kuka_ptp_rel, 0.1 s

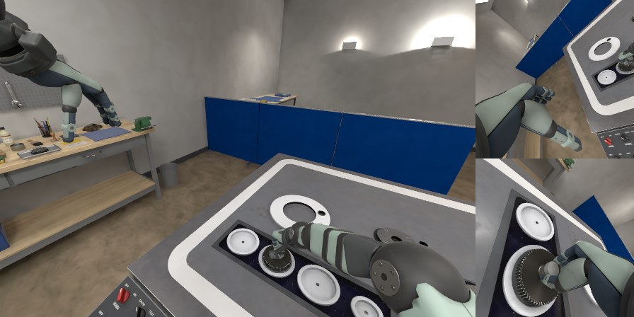R joints 113 -9 18 65 4 -12 -19, 655 -5 50, 0 0 -100, 89 46 0, 9, tips 13 24 105, 12 56 105, 5 36 55, -9 34 49. L joints 170 11 -40 49 -82 -68 45, 435 359 537, 0 0 -100, -100 0 0, 81, tips 13 10 103, 18 -89 104, 3 -89 105, -11 -90 102. Torso joints 726. Base. Camera 148 22 642, 88 20 -43, 22 -97 0

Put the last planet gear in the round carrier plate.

R: PTP_REL {A1 1.49, A2 0.19, A3 0.24, A4 0.53, A5 0.09, A6 -0.95, A7 0.21}
R: GRIP(0.0)
